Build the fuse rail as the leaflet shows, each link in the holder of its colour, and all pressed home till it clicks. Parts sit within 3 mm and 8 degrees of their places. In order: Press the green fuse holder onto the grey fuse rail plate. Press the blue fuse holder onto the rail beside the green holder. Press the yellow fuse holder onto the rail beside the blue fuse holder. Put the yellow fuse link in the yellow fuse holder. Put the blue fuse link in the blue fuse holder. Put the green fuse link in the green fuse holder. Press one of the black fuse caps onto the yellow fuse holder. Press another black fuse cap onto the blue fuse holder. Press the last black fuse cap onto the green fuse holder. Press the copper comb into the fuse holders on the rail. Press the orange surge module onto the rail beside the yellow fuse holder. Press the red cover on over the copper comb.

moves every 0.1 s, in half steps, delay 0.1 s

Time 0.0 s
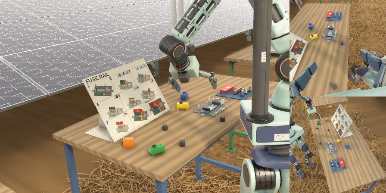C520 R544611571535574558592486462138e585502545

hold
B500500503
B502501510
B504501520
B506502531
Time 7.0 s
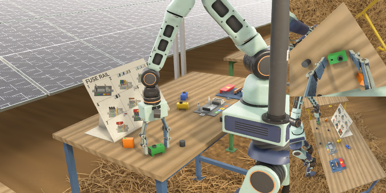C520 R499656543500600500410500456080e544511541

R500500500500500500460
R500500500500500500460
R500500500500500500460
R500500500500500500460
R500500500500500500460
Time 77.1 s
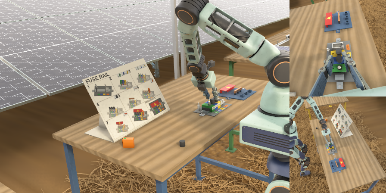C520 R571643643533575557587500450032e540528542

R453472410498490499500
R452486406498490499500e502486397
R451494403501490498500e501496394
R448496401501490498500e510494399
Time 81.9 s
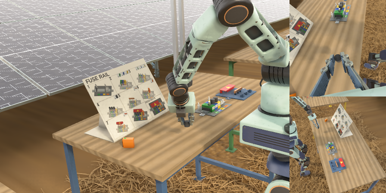C520 R532643566515576563597500477022e556523478

R545484591500512500500
R545486591500510500500
R546488594502510501500e469500559
R546490594503510500500e469504562
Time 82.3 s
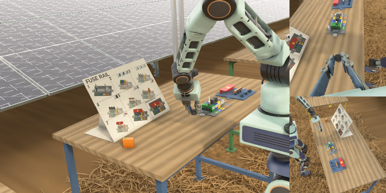C520 R543638589521576561595500468022e551520491

R546492594501510498500e472504572
R547494593500510500500
R545496591502510501500
R545498591502512501500
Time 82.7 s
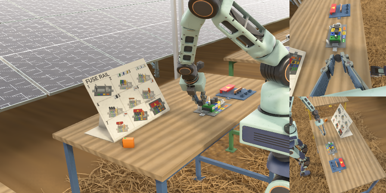C520 R553636610526576560592499460022e545521508

R544502590500510500500
R543506587501510498500
R536514574502508501500
R525520555502506501500
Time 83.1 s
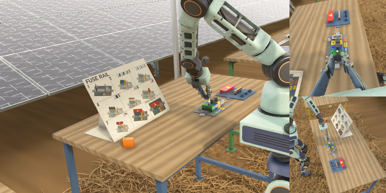C520 R563637630532576557588499453022e542523527

R517522531
R506522512
R500512503500500500500
hold
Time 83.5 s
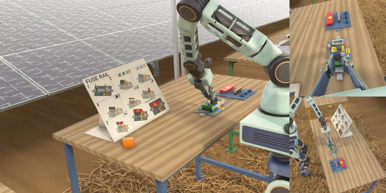C520 R567641638533575557587500450022e540527536

hold
R500506497
R500512497
R500518500
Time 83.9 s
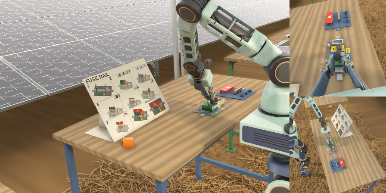C520 R567642638533575557587500450022e540527537

R500524500
R500526500
R502526501
R503526502
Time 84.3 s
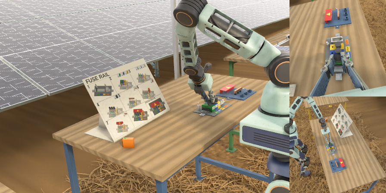C520 R567647638533575557587499450022e537531538

R503524505
R503524505
R502526507
R502528507
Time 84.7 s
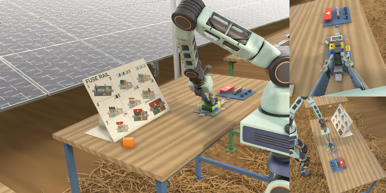C520 R567649638533575558587500450022e535534539

hold
hold
R500512503
R498498499
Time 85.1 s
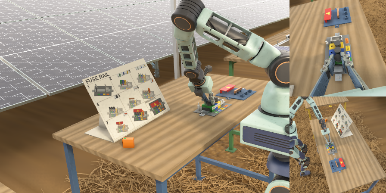C520 R567649638533574558586500450022e535534538

R500496497497500500500
hold
hold
R498498499500500500510
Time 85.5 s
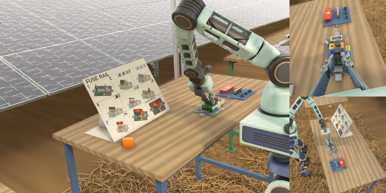C520 R567649638533575557586500450022e536533538

R500500500
hold
hold
hold
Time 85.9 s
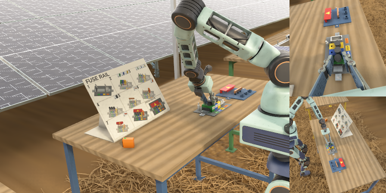C520 R567649638533575557586500450032e536533538

hold
hold
R500474500
R503450505500496500540
R528444529500480500540
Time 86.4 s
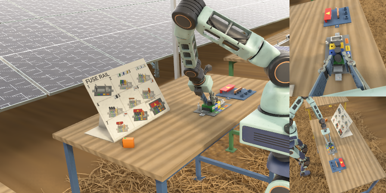C520 R567647638533575557586500450032e537531538

R551456558501460498540
R566472575501450498540
R571482578503446500540e563474592
R572490579504444501532e576482608
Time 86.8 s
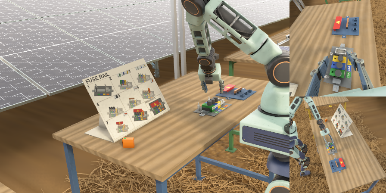C520 R576637649519575564596499473072e547522545

R574492581504442501500e585494615
R571496578503442500500
R572498579503442500500
R572502579503444502500
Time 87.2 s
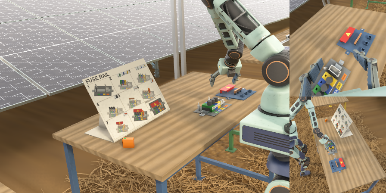C520 R592635666490573568599499516104e565521569

R574506578502444504500
R572508577503444502500
R569512574503448502500
R559520564503454502500
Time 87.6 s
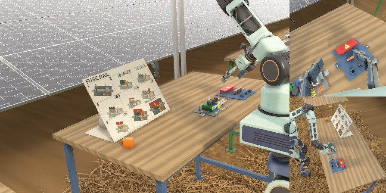C520 R608636684462572558583499556104e586532593

R546524549503464502500
R526526528502480501500
R510524513502492501500
R499514504
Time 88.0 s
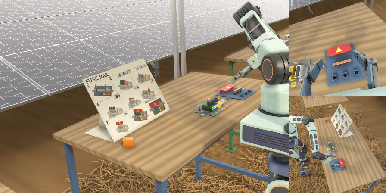C520 R618641694447571546565500576104e604549605

hold
R499500502
hold
R500504500
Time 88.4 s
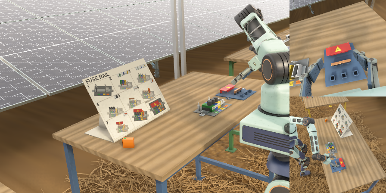C520 R618642694446571546564500577104e605551606

R500520503501502498500
R500540503
R499548502
R502544501
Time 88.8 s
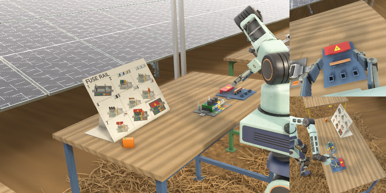C520 R618647695447571546565499576104e605553606

R502532501
R500520500
R500510500
hold
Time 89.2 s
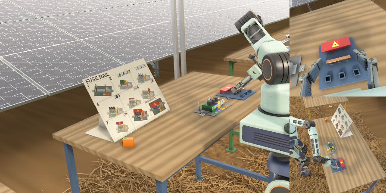C520 R618654695447571546565499576104e606558608

hold
hold
R501498498500500500460
R500500500500500500460
R500500500500500500460
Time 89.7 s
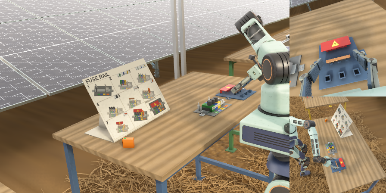C520 R618654695447571546565499576100e606558608

R500500500500500500460
R500500500500500500460
R500500500500500500490
R500500500500500500490
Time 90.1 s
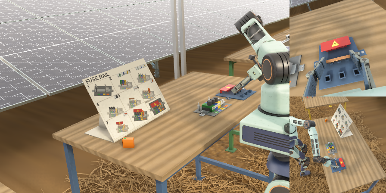C520 R618655695447571546565499576081e606558608

R500500500500500500490
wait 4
R500478500
R495454496
R476440479e466452481
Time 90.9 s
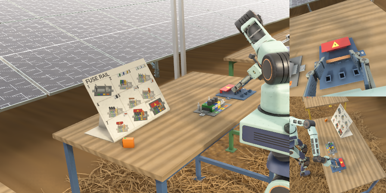C520 R618651695447571547565499576081e606557608

R455444460
R439456445
R431472439
R427482435
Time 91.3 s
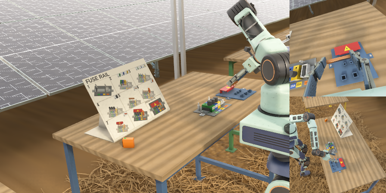C520 R610642687447571547565498576081e597544602

R426488432
R425490431
R426494432
R428498433e455464454
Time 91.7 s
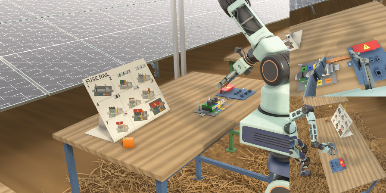C520 R592638671447570547565498576081e586532592

R426500432
R427502435
R433506440
R444514448
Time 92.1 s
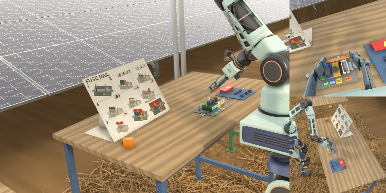C520 R576639656447570547565498576081e577524581

R457520461
R476522479
R492518491
R500512497
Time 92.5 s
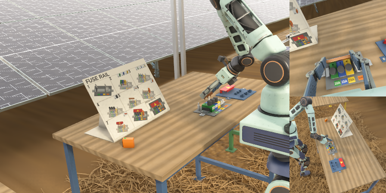C520 R569643649447571547565499576081e572523577

R500504500
hold
hold
R500504500
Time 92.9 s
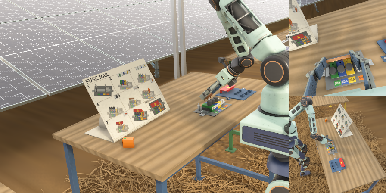C520 R569644649447571546565499576081e572524578

R501512498
R501518498
R502520501
R500522500
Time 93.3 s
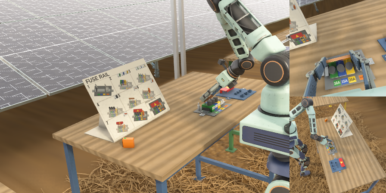C520 R569647649447571547565499576081e571525579

R500522500
R499522502
R495516503
R496518502
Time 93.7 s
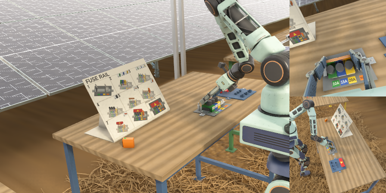C520 R569650649446570547565499576081e570529582

R495516503
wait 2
R499506502
R500498500
R501496498
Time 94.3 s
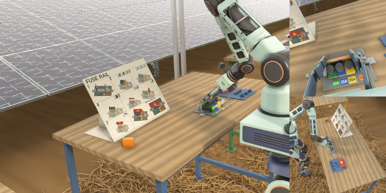C520 R569650649446570547565499576081e570529582

hold
hold
R500498500498500499510
R500500500
hold
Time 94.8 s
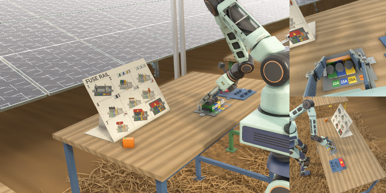C520 R569650649446570547565499576082e570529582

hold
hold
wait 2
R500476500
R495452496500498500479
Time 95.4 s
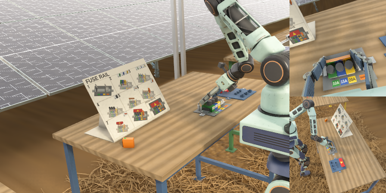C520 R569650649447571546565499576091e570529582

R471442475500484500500e504456460
R446448455500468500500
R430464440500458500500
R425478434500454500500
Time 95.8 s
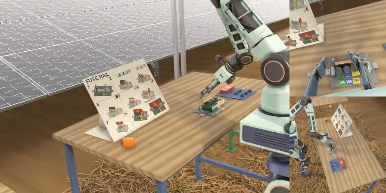C520 R563639644442571540555499583070e572520574

R419486429498450499500
R417490430498450499500
R419492432500450500500e480502484
R420494430499450502500e477506484
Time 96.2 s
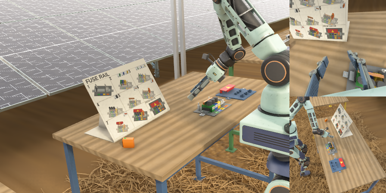C520 R548636631433572520527498596070e570516568

R421496428497450500500e475506486
R420496430500450500500e474506485
R420498430500450500500e471508485
R420498430500452500500e470512484
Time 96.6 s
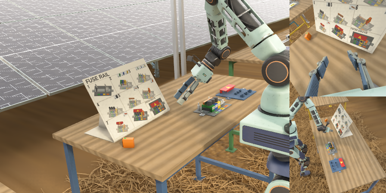C520 R528634613432572490484499599070e564517564

R420498430500452500500e467516484
R423500430500452500500e465520486
R422500431500450500500e463524486
R422500431500450500500e460526486
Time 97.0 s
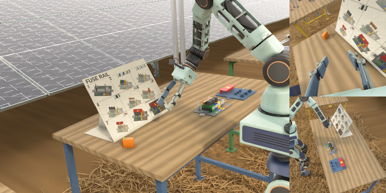C520 R511634598440573466449499586070e557520561

R423502430500452500500e460530486
R421504428499452502500e457536487
R422506431500452500500e454542487
R423508432500452500500e453548486
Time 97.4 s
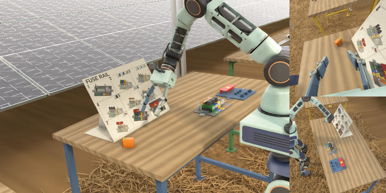C520 R494635582458573446421499561070e548527557

R423510432500454500500
R427514435500456503500
R439520448500462503500
R454524459499472502500
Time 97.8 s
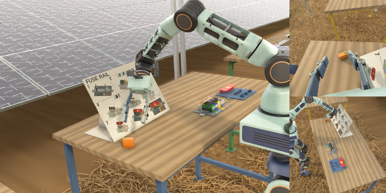C520 R477637567480573435404500529070e538539555

R473526476500484500500
R489522491
R498512499500500503500
hold
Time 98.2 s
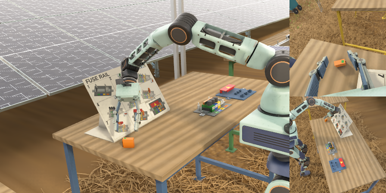C520 R471642561490574433401500515070e533549554

hold
hold
R501520506
R502540507
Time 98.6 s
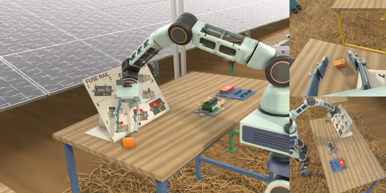C520 R470643561489573433401499515070e533549555

R502548504
R500542500
R500532500500500500500
R500520500
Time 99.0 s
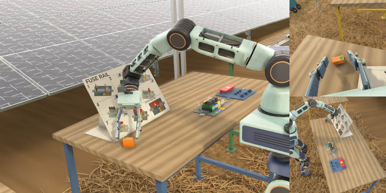C520 R471652562489573433401499515070e531554557

R500510500
hold
hold
hold
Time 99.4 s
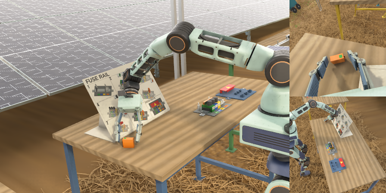C520 R471655562489573433401499515070e531556557

R500500500500500500460
R500500500500500500460
R500500500500500500460
R500500500500500500460
R500500500500500500460
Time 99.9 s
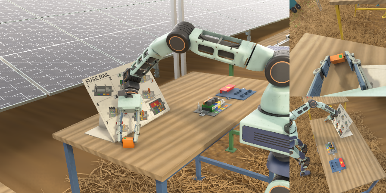C520 R471655562489573433401499515047e531556557

R500500500500500500490
R500500500500500500490
R500500500500500500490
hold
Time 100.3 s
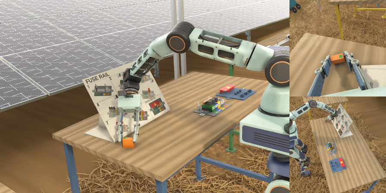C520 R471655562489573433401499515047e531556557

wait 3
R503474502500502500500
R511450509500510500500
R533442529500532500500
R554450548500554500500
R569462561500566500500e556402493
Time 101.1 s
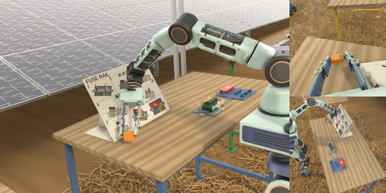C520 R472648563485573434402499521047e535546556

R572472564498570499500e555418492
R570482563500570497500
R572486564500568497500
R573488562500568497500
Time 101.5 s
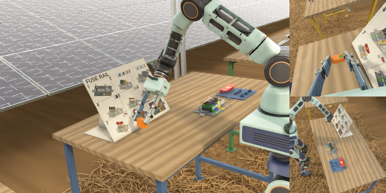C520 R489640579450573453430498571047e547526555

R572488564498570499500
R570490563500570500500
R572492564501568498500e538462481
R572494564500568497500
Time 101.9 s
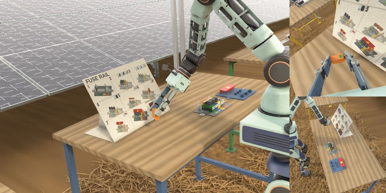C520 R503637591434572480470499595047e559515553

R570494563500570497500
R572494564501570498500
R575494564500570500500
R572496564500570500500
